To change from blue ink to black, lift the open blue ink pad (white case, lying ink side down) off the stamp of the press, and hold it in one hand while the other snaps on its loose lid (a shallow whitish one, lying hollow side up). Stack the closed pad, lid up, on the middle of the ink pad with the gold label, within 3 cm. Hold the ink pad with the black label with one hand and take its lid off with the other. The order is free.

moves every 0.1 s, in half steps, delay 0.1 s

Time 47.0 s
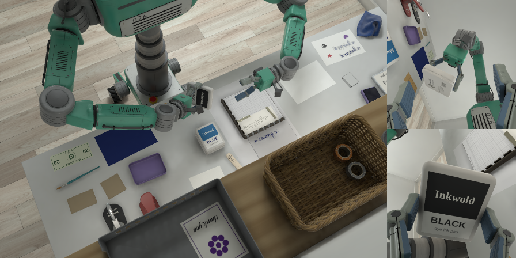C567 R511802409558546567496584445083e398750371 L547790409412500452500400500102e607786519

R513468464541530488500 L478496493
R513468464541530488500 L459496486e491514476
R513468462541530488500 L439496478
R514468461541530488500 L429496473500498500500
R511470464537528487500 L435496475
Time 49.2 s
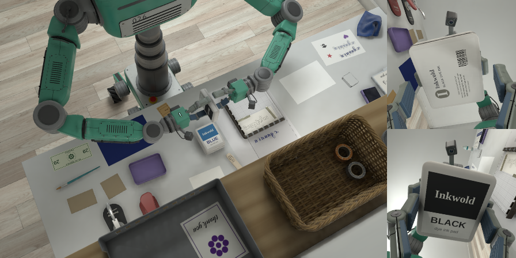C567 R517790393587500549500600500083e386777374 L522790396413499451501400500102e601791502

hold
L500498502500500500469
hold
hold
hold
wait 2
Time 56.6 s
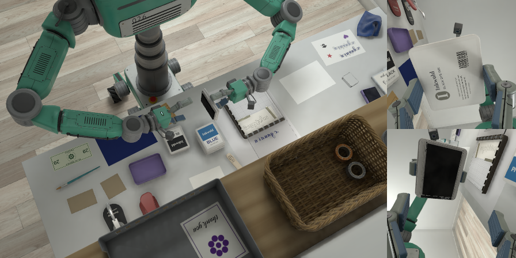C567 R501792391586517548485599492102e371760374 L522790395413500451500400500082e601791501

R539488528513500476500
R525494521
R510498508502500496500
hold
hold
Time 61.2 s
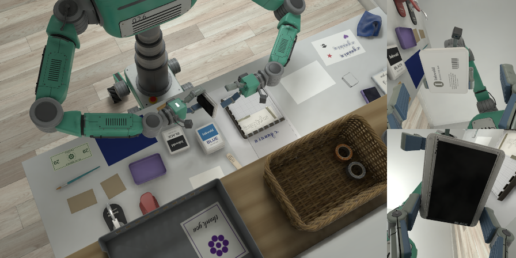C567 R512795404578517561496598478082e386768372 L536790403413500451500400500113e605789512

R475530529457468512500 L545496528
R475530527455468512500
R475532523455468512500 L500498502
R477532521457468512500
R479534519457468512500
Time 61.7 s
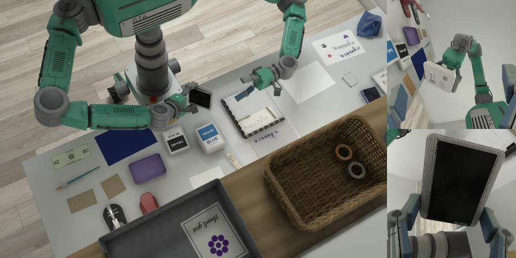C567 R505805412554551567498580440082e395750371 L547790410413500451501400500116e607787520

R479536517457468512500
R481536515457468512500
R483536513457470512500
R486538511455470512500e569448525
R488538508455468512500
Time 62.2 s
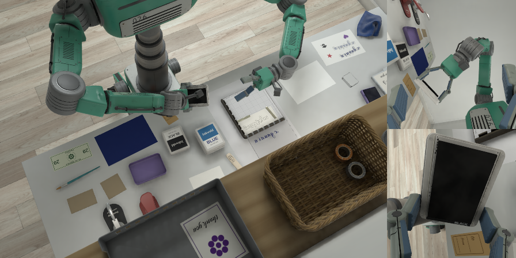C567 R501815416528581552513551415082e410733375 L547790410413500451501400499116e607787520

R490538506457468512500
R492538504457468512500
R492538502458470510500
R494536500458470510500
R496536498464474509500
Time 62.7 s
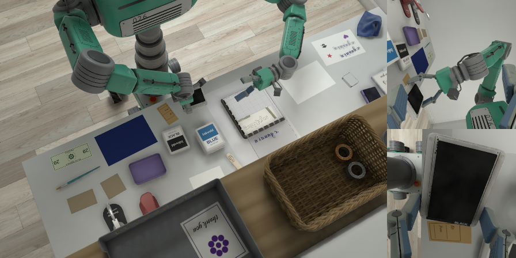C567 R498827417506598520536516408082e432720387 L547790410413500451501400500116e607787520

R496538498476482507500
R496538500488490504500e539518518
R496534500e524526503
R496524500e514520501
Re506512498
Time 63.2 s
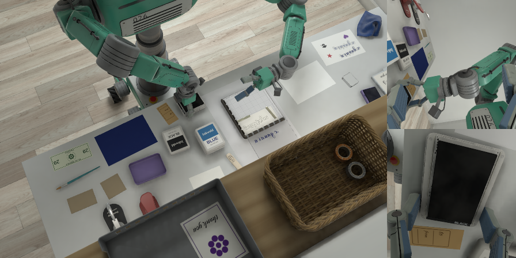C567 R498838416499600500550501413082e447719396 L547790410413500451501400499116e607787520

R498500504500500500520
R498500502500500500500
hold
hold
hold
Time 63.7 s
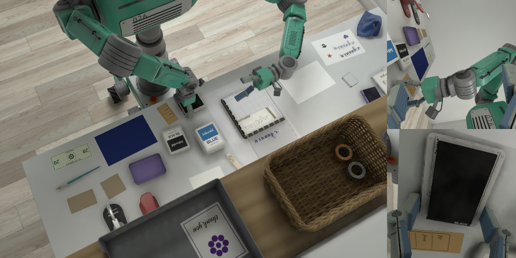C567 R498839416499600500549500413086e448719397 L547790410413500451501400500116e607787520

hold
hold
hold
R498472502
R498444502500500500505e472476493
R498420500
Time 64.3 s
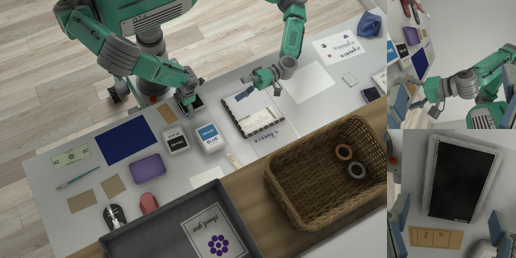C567 R498836417499600500550500413102e448718397 L547790410413500451501400499116e607787520

R496410500500500500514
R496418500
R498436502
R498464502
hold
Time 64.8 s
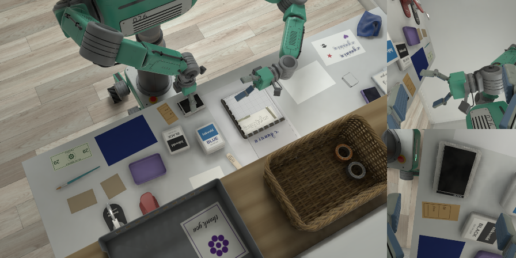C567 R498816417499600499550500413116e437707397 L547790410413500451501400500116e607787520

hold
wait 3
R496498500
hold
hold
hold
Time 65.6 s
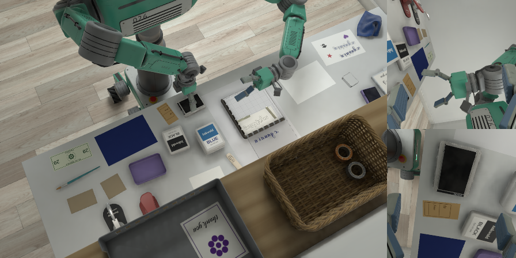C567 R498816416499600500549500413116e437706397 L547790410413500451501400499116e607787520

hold
hold
R498498500
hold
hold
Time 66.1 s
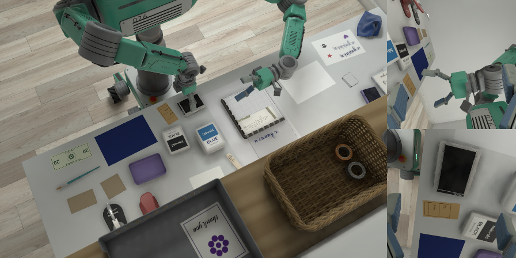C567 R498816416499600500549500413116e437706397 L547790410413500451501400500116e607787520

hold
hold
hold
hold
hold
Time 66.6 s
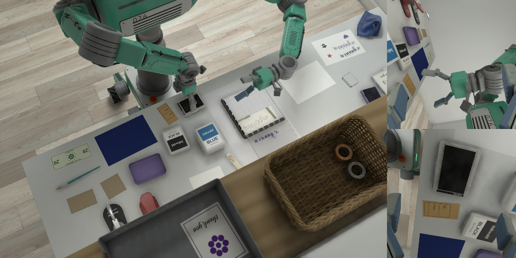C567 R498816416499600500549500413116e437706397 L547790410413500451501400500116e607787520

done
